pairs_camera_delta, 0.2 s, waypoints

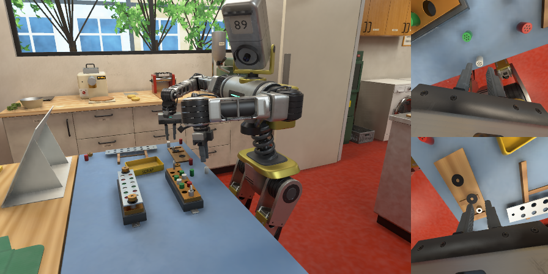R -171 0 1349, 1 95 30, -98 7 -17, 24. L -4 86 1148, 11 95 28, 28 -30 91, 30. Base. Camera 513, -1 -95 -31

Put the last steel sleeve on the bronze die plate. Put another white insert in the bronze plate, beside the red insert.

R: position x=-2 y=-3 z=+41 rotation rx=+0.4 ry=-8.6 rz=-2.7 | L: position x=+0 y=+0 z=-1 rotation rx=+0.1 ry=+0.0 rz=+0.0 | base forward=+0 left=+0 turn_left=+0.0
